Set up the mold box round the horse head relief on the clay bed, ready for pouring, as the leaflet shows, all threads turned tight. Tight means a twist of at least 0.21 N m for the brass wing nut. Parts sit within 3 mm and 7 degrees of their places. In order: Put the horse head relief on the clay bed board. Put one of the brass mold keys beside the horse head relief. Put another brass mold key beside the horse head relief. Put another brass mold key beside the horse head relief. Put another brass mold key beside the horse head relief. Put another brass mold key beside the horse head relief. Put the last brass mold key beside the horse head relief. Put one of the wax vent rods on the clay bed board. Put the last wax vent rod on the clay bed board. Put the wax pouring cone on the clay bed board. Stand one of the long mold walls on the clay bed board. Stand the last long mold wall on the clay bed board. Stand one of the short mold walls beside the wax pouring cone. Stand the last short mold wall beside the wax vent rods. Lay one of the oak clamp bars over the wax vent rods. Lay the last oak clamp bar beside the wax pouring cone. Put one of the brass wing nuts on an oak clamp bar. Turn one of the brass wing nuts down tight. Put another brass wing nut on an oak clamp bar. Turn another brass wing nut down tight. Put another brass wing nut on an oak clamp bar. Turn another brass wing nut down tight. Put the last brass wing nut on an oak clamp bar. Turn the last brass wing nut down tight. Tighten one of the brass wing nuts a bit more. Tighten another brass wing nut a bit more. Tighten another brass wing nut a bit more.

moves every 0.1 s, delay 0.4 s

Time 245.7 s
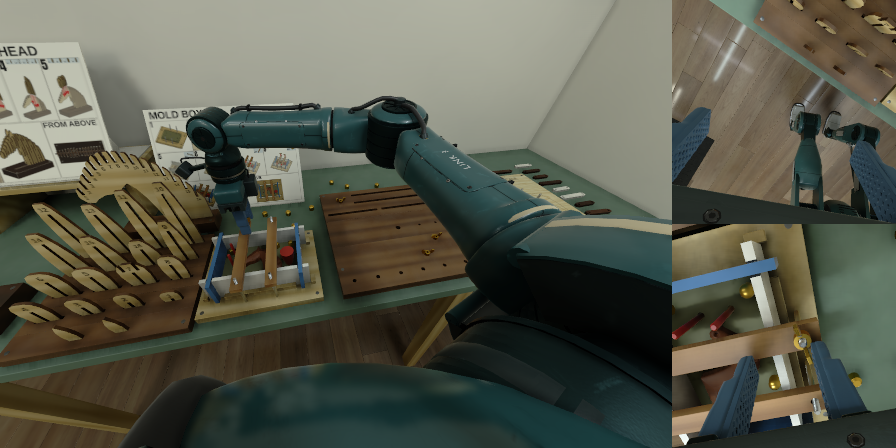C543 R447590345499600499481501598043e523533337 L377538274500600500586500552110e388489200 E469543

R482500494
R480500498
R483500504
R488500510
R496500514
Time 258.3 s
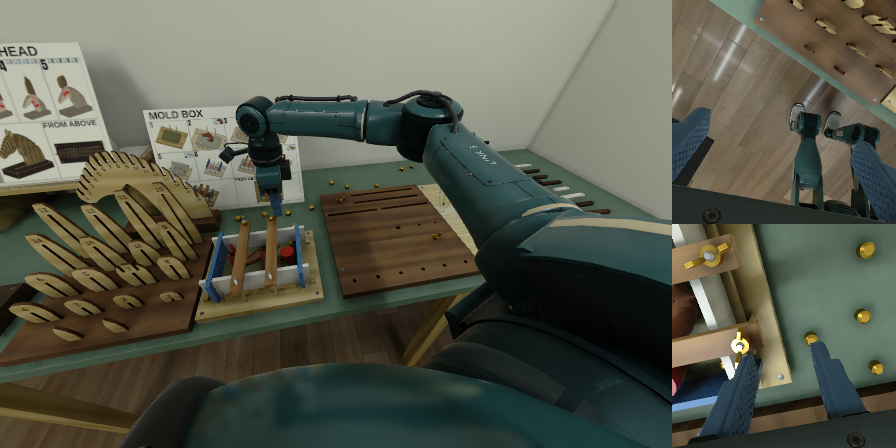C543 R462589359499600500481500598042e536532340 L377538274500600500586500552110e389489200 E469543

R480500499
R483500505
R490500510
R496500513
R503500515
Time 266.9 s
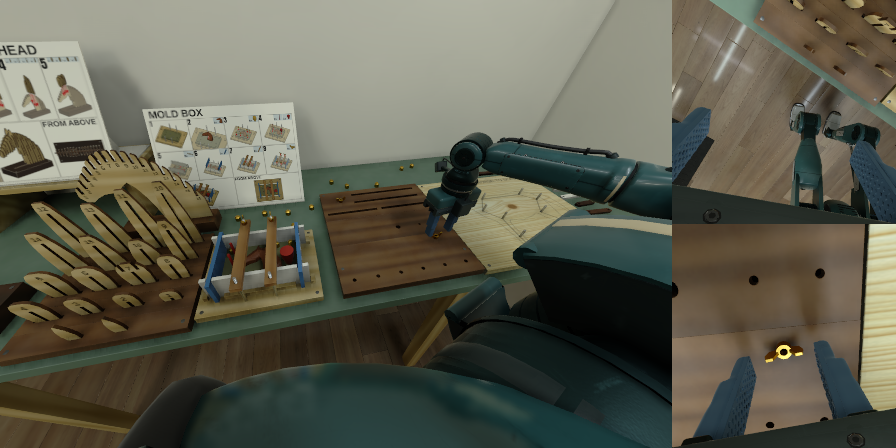C543 R566604355500600500595500531046e615541298 L377537274500600500586500552110e389488200 E469543

R500503500500500500460
R500503500500500500460
R502503501500500499460
hold
hold
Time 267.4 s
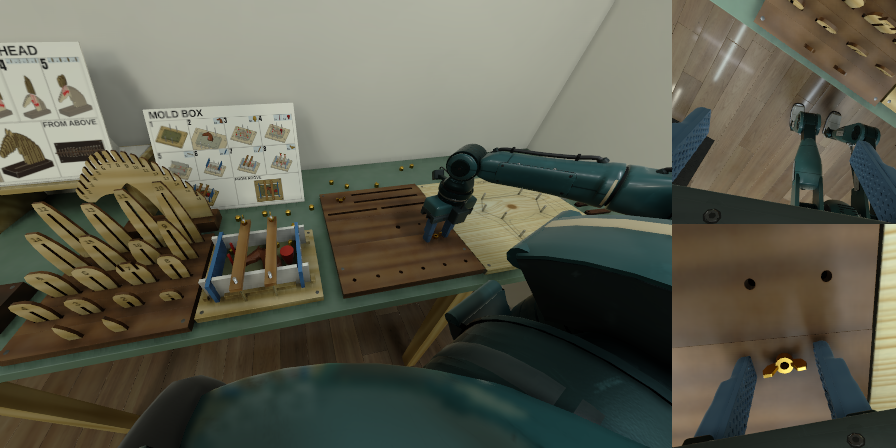C543 R566609355500600500595500531046e615541299 L377537274500600500586500552110e389488201 E469543

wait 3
R503497501
R502489501
R496473499500498499500
R488462495500495500500
R472465489500489500500
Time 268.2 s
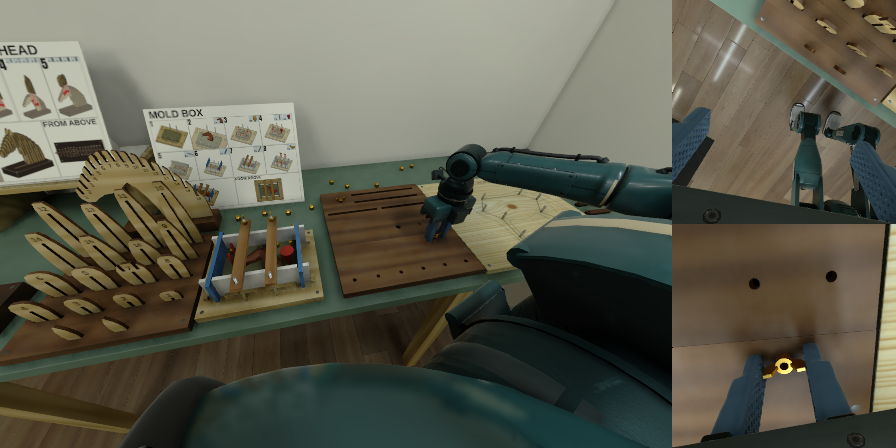C543 R565608355499600500595501532030e615541299 L377537274500600500586500552110e389488201 E469543

R456475483500483500500
R446486479500479500500
R443493477499477500500
R443496477499477501500e474492534
R443495478500477501500e469489535
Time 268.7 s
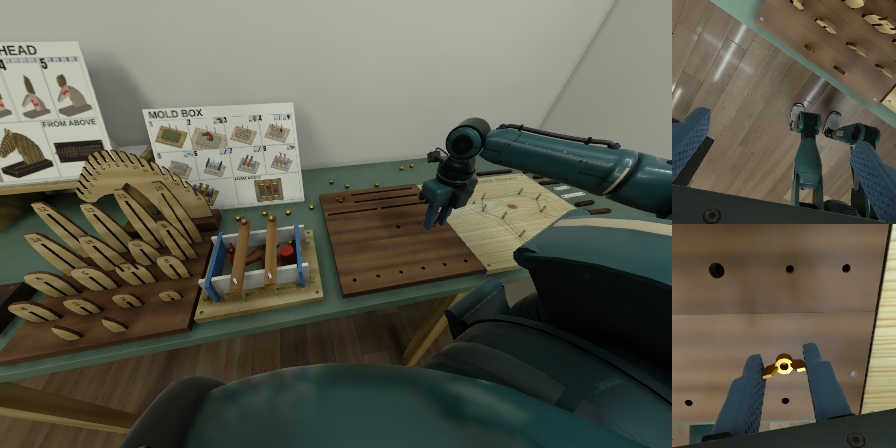C543 R558594352500600500591500542030e614540300 L377537274500600500586500552110e389488200 E469543

R442495478500477501500e463487537
R443496477500477501500
R442495477500477501500
R443495477500478501500
R442495477499477500500
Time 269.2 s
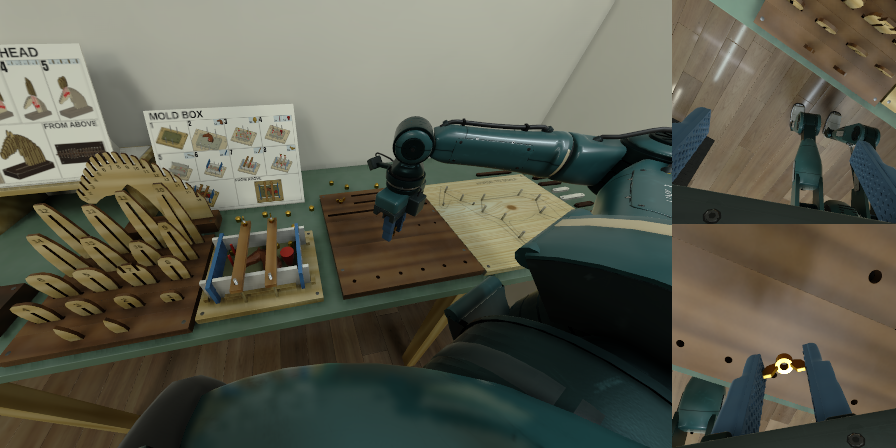C543 R528591340500600500566500575030e602537316 L377538274500600500586500552110e388489200 E469543

R443495478499477500500e441490524
R443495478500477501500e439490518
R443496478500478501500e438491512
R442496477500477501500
R442495478500477501500
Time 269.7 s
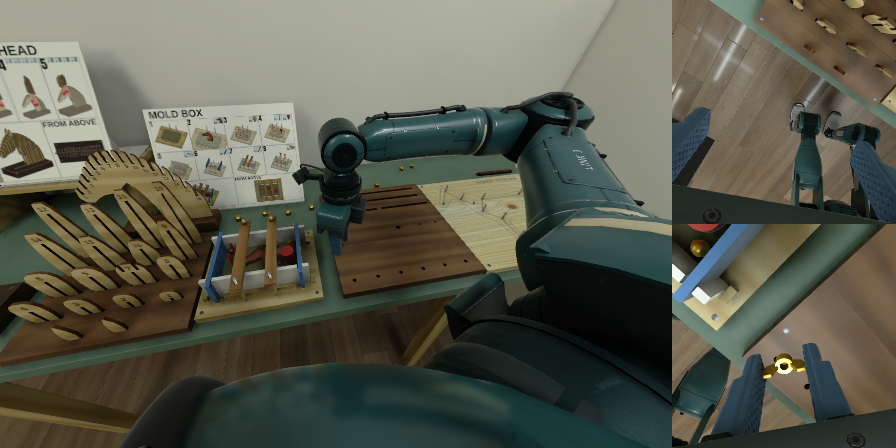C543 R501588328500600500534500594030e576531334 L377537274500600500586500552110e389488200 E469543

R444495478500478501500
R446495479500479500500
R456496482500483500500e454497490
R468498487500487501500e468497491
R484499495500493501500
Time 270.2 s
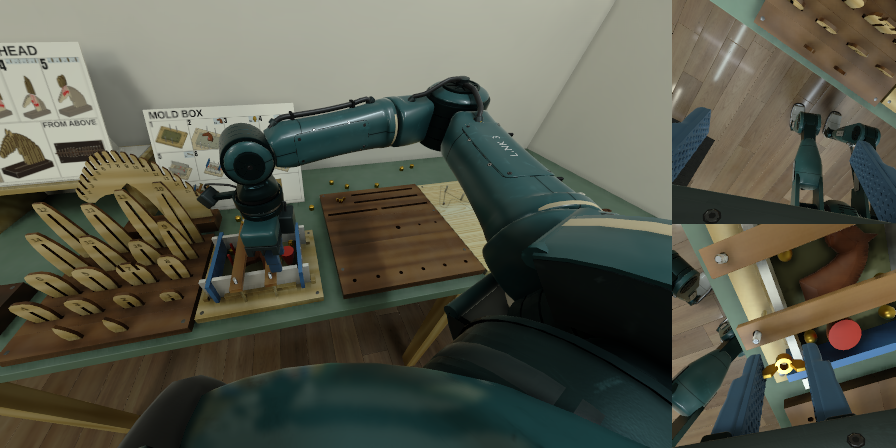C543 R468586315500600499489501599030e543528340 L377538274500600500586500552110e389488200 E469543

R495499499
hold
hold
R501504500
R502508500
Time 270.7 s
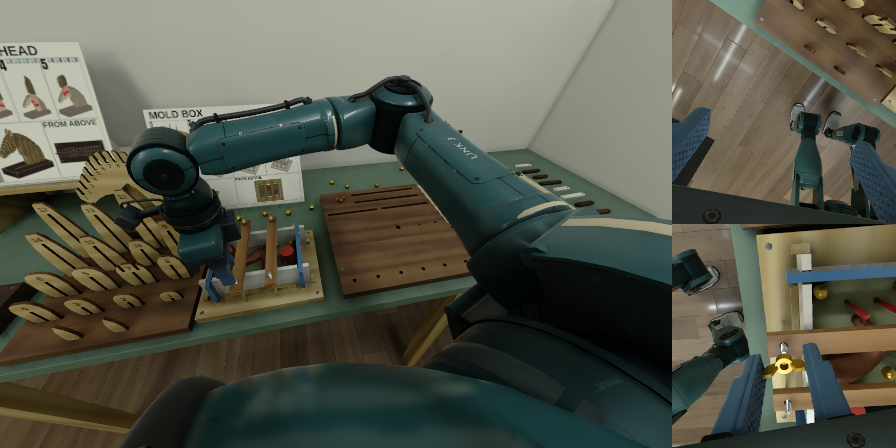C543 R450584308500600499465501594030e521527336 L377537274500600500586500552110e389488200 E469543

R502510500
R501508500
R500507500
R500506500
hold
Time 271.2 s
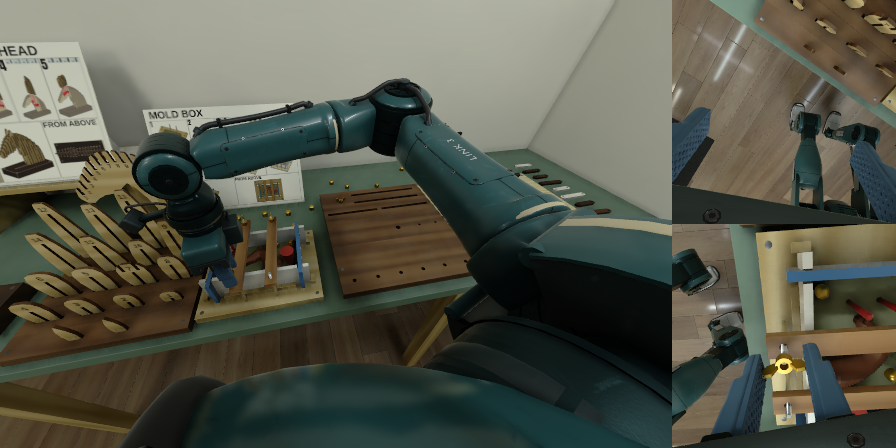C543 R451586308499600499466501594030e522528336 L377537274500600500586500552110e389488200 E469543

hold
hold
R500502500
R500504500
R500505500
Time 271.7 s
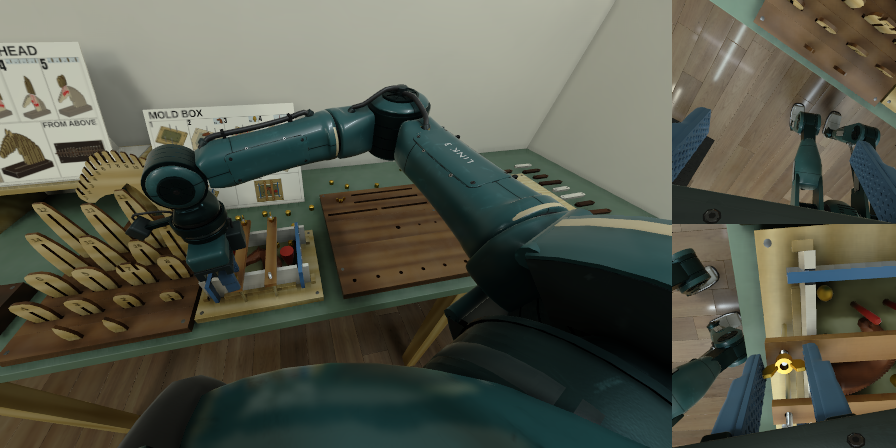C543 R451589308499600499466501594030e522529337 L377537274500600500586500552110e389488200 E469543

R500504500
hold
hold
R500501500500522500500
R500501500500543500500e501497500
R500501499500553500500
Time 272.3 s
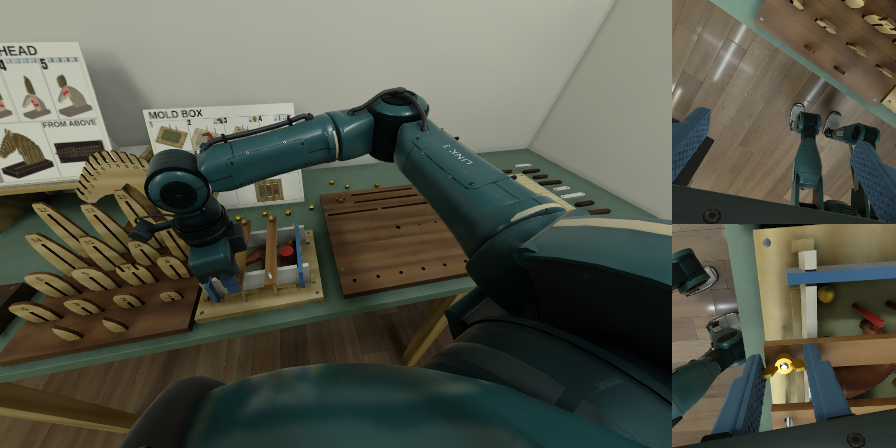C543 R451591308499600499466501594031e522530337 L377537274500600500586500552110e389488200 E469543

R500501499500551500512
R500501499500533500500e501497500
R500501500500513501500
hold
R501499500500500500500
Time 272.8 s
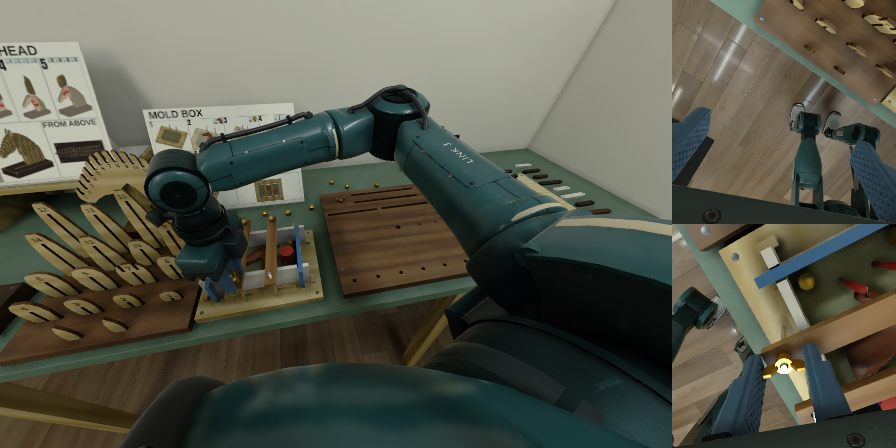C543 R451591308500600499514501599030e521529337 L377537274500600500586500552110e389488200 E469543

R504495498
R507491494
R508493487
R505497481
R498499480
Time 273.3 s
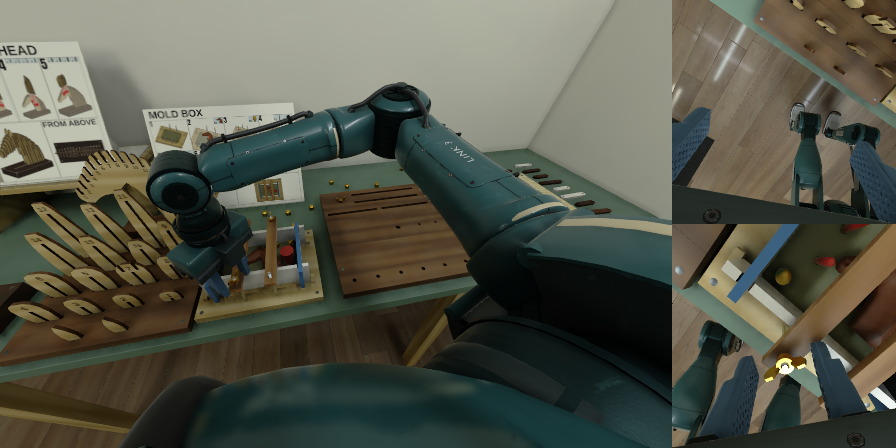C543 R451591308499600499542501591042e522529337 L377537274500600500586500552110e389488200 E469543

R491499483
R487500489
R484500496
R483500503
R483500507
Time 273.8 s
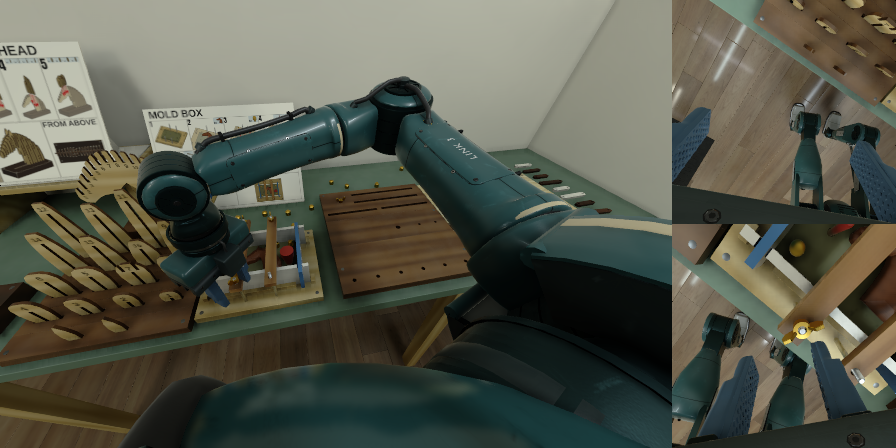C543 R454588302499600499542501591042e521527336 L377537274500600500586500552110e389488200 E469543

R485500512e494498497
R491500515
R500500515
R507501513
R512501510
